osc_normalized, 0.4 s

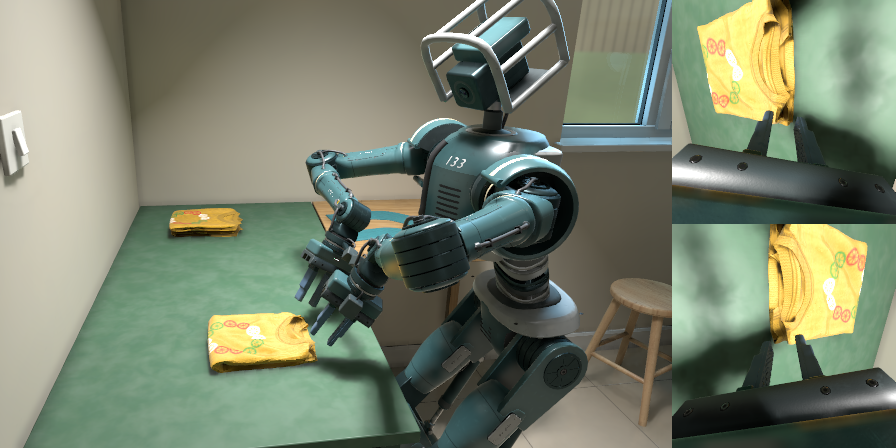R 397 -27 59, 50 20 -84, 78 31 54, 30. L 379 124 56, 53 -14 -84, -81 20 -55, 29. Base. Camera 515 1079 616, -15 -93 -33, -99 15 3

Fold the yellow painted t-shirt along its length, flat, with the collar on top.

[0.107, 0.044, -0.114, 0.000, 0.000, 0.000, 0.45, 0.096, -0.018, -0.097, 0.000, 0.000, 0.000, 0.48, 0.000, 0.000, 0.000]
